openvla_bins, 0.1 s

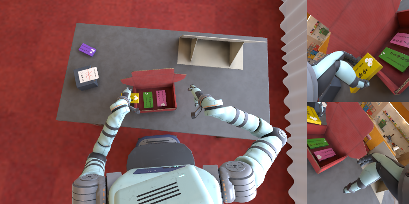R 202 -24 926, 1 21 98, -32 -92 21, 75, tips 13 -4 105, 18 83 105, 3 83 105. L -134 -24 1020, 2 21 98, -3 98 -21, 51, tips 12 -6 104, 17 -69 105, 3 -69 105. Base. Camera 1886, -2 -21 -98

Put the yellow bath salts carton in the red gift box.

128 128 128 128 127 128 236 128 128 128 128 128 128 128 128 128 148 125 128 129 128 125 115 128 128 128 128 128 128 128 128 128 128 128 128
